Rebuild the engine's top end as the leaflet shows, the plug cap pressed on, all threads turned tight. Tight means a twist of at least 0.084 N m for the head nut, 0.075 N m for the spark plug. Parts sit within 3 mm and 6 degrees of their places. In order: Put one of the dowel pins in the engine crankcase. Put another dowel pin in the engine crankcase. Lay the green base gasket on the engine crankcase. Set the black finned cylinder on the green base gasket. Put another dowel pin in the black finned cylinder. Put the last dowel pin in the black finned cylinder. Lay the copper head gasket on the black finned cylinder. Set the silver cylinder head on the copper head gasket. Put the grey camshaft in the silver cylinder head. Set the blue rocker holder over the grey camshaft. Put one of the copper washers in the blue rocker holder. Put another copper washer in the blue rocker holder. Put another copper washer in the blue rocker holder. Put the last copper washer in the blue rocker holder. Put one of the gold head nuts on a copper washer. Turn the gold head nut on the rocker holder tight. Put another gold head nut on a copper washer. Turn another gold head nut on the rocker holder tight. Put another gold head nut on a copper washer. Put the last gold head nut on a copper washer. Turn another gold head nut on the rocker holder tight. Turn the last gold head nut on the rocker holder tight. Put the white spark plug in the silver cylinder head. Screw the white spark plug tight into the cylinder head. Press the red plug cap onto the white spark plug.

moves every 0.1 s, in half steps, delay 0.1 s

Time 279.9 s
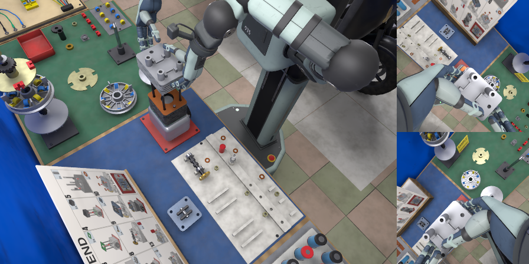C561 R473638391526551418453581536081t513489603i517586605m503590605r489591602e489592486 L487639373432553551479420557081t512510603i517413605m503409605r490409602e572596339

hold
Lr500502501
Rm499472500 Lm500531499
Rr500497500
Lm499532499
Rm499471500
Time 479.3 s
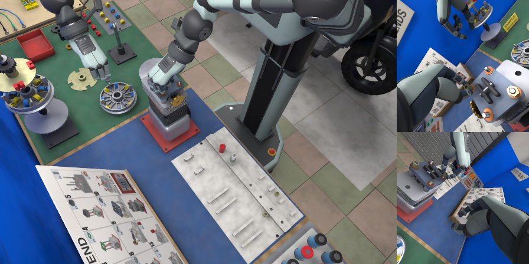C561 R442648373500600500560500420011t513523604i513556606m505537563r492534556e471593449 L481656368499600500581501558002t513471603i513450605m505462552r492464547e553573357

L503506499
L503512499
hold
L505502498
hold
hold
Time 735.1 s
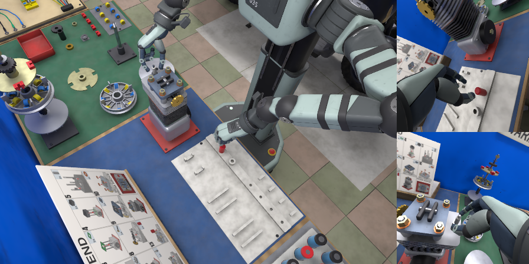C561 R472660392513586451404499473015t512520604i513559605m505536562r491534555e479570466 L528700354500600501599500513016t513480604i513441606m505463563r492466555e601611323

R499500502
hold
R501500503
hold
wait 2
R501500503500498500500
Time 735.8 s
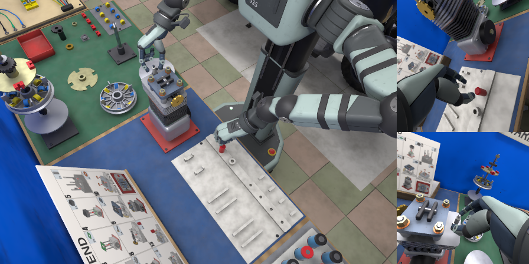C561 R472661392513586451404499473015t512520604i513559605m505536562r491534555e479570465 L528700354500600501599500513016t513480604i513441606m505463563r492466555e601611323

R501500503500486500500
R499500502500472500500
R496498503500456500500
R495498502500444500500
R496498500498438499500
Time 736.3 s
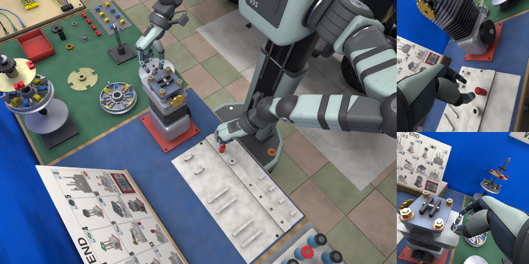C561 R472661391522587455411499455015t512520604i513559605m505536562r491534555e473574475 L528700354500600501599500513016t513480604i513441606m505463563r492466555e601611323

R498498499498438499500
R499498497499440502500
R499498497499444502500
R501506498500458500500
R502514501500474500500
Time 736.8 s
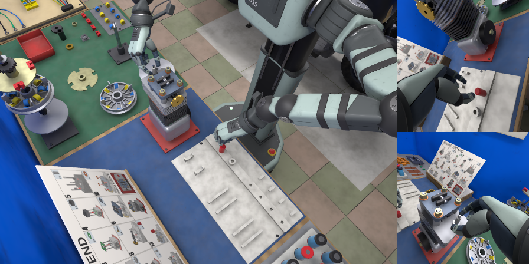C561 R472661391542587473447499415015t512520604i513559605m505536562r491534555e467584487 L528700354500600501599500513016t513480604i513441606m505463563r492466555e601611323

R501524503500486500500
R501528503
R501518503
R502506501
hold
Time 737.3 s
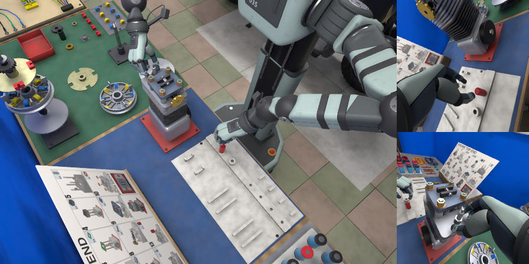C561 R471666391545587479459499409015t512520604i513559605m505536562r491534555e465588484 L528700354500600501599500513016t513480604i513441606m505463563r492466555e601611323

hold
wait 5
R502498501t500503500i500498500
R503498499t500504500i500497500
Rt500504500i500497500
Rt500504500i500497500
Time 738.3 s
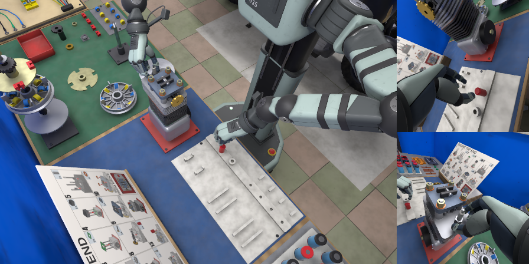C561 R472666391545587479459499409011t513523604i513557605m505536562r491534555e465588484 L528700354500600501599500513016t513480604i513441606m505463563r492466555e601611323

Rt500503500i500497500
R503498504500502500500t500503500i500497500
R503498504500516500500t500499500i500496500
R502498505500530500500t500498500
R504498505499536502500t500505499i500496499
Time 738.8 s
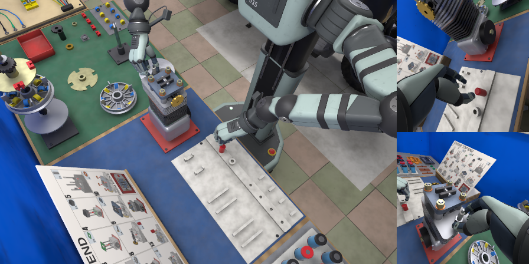C561 R472666391543587475452499413007t513525604i513553605m505536562r491534555e465587484 L528700354500600501599500513016t513480604i513441606m505463563r492466555e601611323

R504500505499536502500t502518495i502486495m500500498r500500498
R504500505500536500500t503527489i504476489m500500497e503492490
R503498504501536498500t503528487i505474487r500500497
R503500504500538500500t504528487i505473486m500500497
R503500504500538500500t505527487r500500498
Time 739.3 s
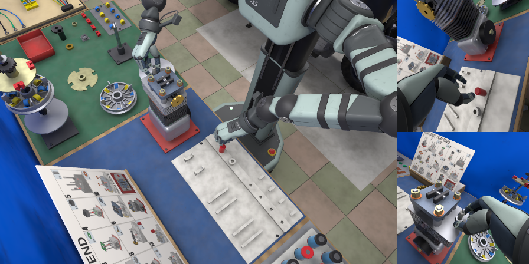C561 R472666391531586461423499437002t511529604i514551605m505536559r491534552e467583481 L528700354500600501599500513016t513480604i513441606m505463563r492466555e601611323

R502500505500536500500m500500497r500500498
R502500505500536500500i505473486r500500498
R500500504500538500500
R501500507502538501500t510526487m500500498r500501498
R501500507502538501500
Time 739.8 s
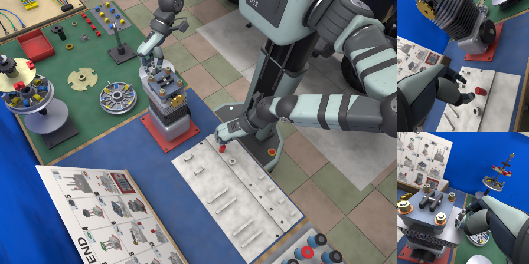C561 R473666391519586453407499462001t507531603i514551605m505536556r491534550e472577471 L528700354500600501599500513016t513480604i513441606m505463563r492466555e601611323

R499502506500538500500
R498500508500538500500t513525488m500501498r500501498
R498500508500538500500
R497500510499526502500
Rt517524489r500501499
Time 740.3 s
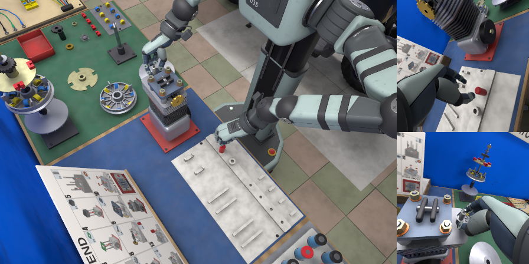C561 R473666390503586449400499493000t504532602i514551605m505537553r491535547e484571452 L528700354500600501599500513016t513480604i513441606m505463563r492466555e601611323

hold
Rt519524488i504474486
Rt512519493i502479491 L500502504t500502500i500499500
Rt505507499i500493498 L500520504i500498500
Rt499500500i499500500 L500540504
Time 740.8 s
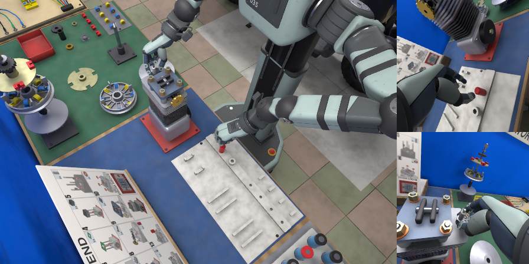C561 R473666391502586449400499495000t504532602i517551605m505537553r491536546e486571449 L528700354500600501599500513017t513481604i513440606m505463563r492466555e601611323

Rt499499500i499501500 L501548503
Rt500499499i499501499 L501544503
R499502506 L501536503
R501500503501498498500t500498499i499502499 L501526503
R501490503501486498500t503492501i499505500m500499503r500499503e477502535 L502514501
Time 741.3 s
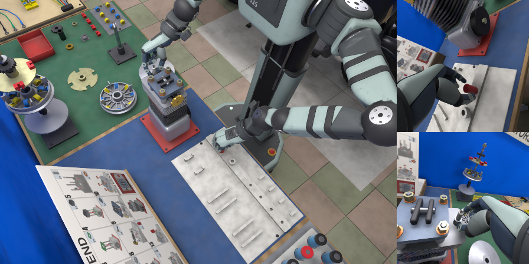C561 R472666391501586449400499496003t503530601i515553605m505537553r491536546e486571449 L528712354500600501599500512018t513482604i513439606m505463563r492466555e597618322

R501476503500474500500t506492502i499505500m500500505r500499504e463500567
R498468504500466500500t507494503m500500505r500499505
R497464505500464500500t506497502i499501500m500500505r500499505
R497460505500462500500m500500504r500499504
R499456502500462500500m500500503r500499503
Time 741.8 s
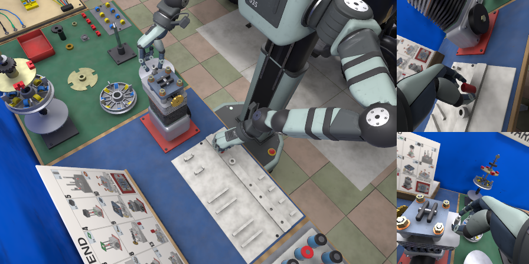C561 R472659392514587452405499470014t511521604i513558605m505537560r491535553e478571466 L528713354500600501599500513018t513482604i513439606m505463563r492466555e597619322

R500454500500464500500t501500500
R497456501500466500500m500500501r500500501
R482468509501468503500
R467482519503470504500m500500501
R455490526504468505500
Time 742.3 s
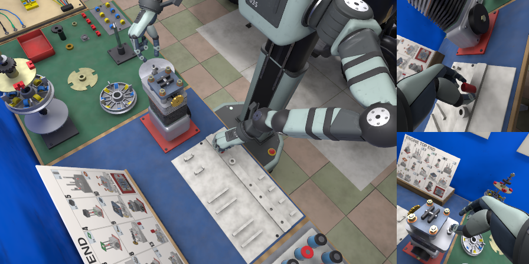C561 R470649393527587460419498442014t512521604i513558605m505537562r491534555e474573487 L528713354500600501599500513018t513482604i513439606m505463563r492466555e597619322

R447492529506464505500
R446494530506464505500
R449494530505464507500
R449494530505462507500
R449494530505462507500
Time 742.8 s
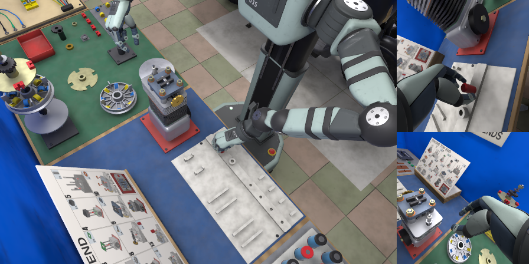C561 R456648401534591475442499419014t512521604i513558605m505537562r491534555e471580498 L528713354500600501599500513018t513482604i513439606m505463563r492466555e597619322

R449492530503464508500
R449494530503464508500
R452494527503466508500
R461494523503470506500
R479496514503482504500
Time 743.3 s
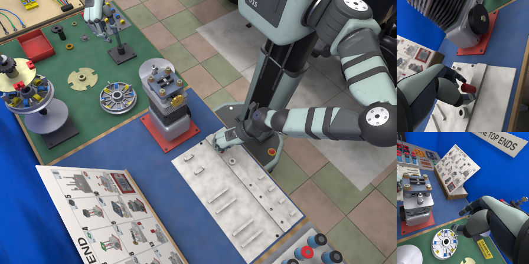C561 R441646408533594489472498404014t512521604i513558605m505537562r491534555e469582496 L528713354500600501599500513018t513482604i513439606m505463563r492466555e597619322

R495498506
hold
hold
hold
R502498501
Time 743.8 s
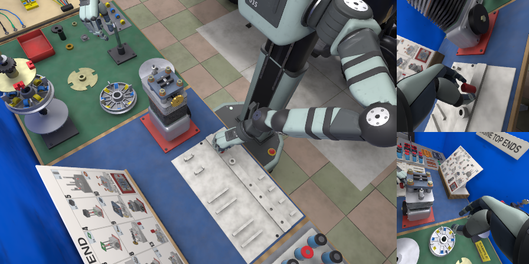C561 R440646410533594491477499403014t512521604i513558605m505537562r491534555e469582494 L528713354500600501599500513018t513482604i513439606m505463563r492466555e597619322

R503498499
L500500500
R503500499
L502500501
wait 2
Lt500497500i500504500
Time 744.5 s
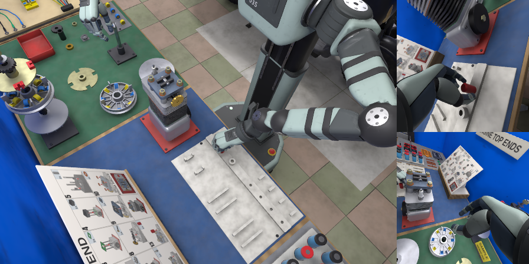C561 R440646409533594491477499403014t512521604i513558605m505537562r491534555e469582494 L528713354500600501599500513018t513482604i513439606m505463563r492466555e596619322

Lt500493500i500506500
Lt500495500
Lt500496500i500506500
Lt500497500i500506500
Lt500497500
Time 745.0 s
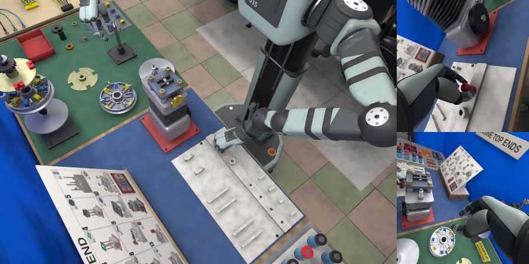C561 R440646409533594491477499403014t512521604i513558605m505537562r491534555e469582494 L528713354500600501599500513009t513476604i513446606m505463563r492466555e597619322

Lt500499500i500503499
Lt500495499i501507498m500500499r500500499
Lt501490497i502510496m500500497r500500497
hold
L502494501t501488497i501511497m500500497
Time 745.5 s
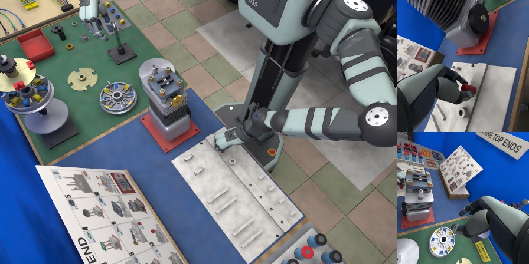C561 R440646409533594491477499403014t512521604i513558605m505537562r491534555e469582494 L528713354500600501599500513007t513476604i514449605m505463561r492466553e597619322

L502484501m500500497r500500498
L502478501r500500498
L502476501i502512496m500500497r500500498e509492500
L502480501r500500498
Lm500500497r500500498
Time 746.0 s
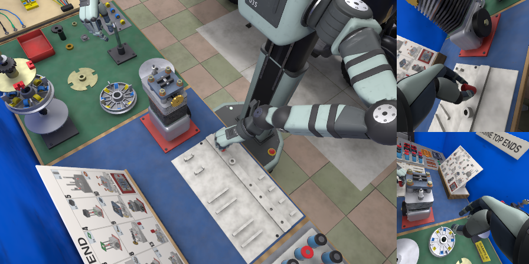C561 R440646409533594491477499403014t512521604i513558605m505537562r491534555e469582494 L528709354500600501599500513007t513475605i513449606m505463557r492466550e598617322

Lt501488496r500500498
hold
Lm500499498r500499499
L501492503
L500478504
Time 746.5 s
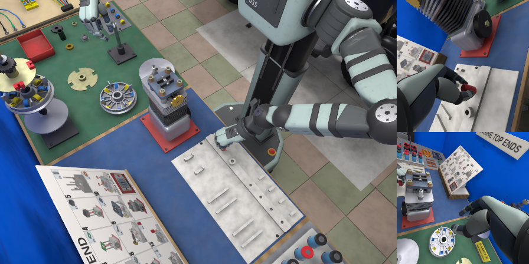C561 R439646409533594491477499403014t512521604i513558605m505537562r491534555e469582494 L528708354500600501599500513007t513475604i513449606m505463554r492465548e599616322

L491458509r499499499
L477440518
R501498503 L467424524
L460412529
L457406530
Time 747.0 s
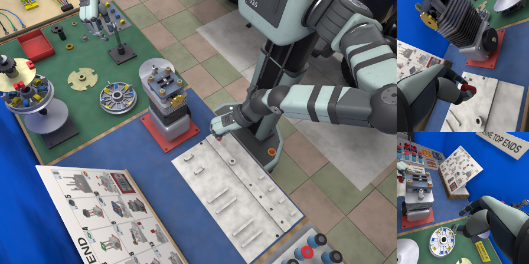C561 R440646409533594491477499403014t512521604i513558605m505537562r491534555e469582494 L522693358500600501599500512007t513475604i513449606m505462553r491464547e594607323

L457406532e451420529
L458406532e460424533
L461406532e466426539
L459406531
L457408532
